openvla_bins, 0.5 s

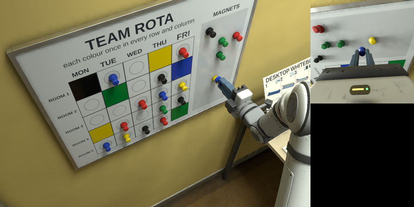R 240 -70 989, -45 -68 58, 3 63 77, 19. Camera 1880, -4 -63 -78

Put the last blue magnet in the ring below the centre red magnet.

50 176 124 128 128 129 42
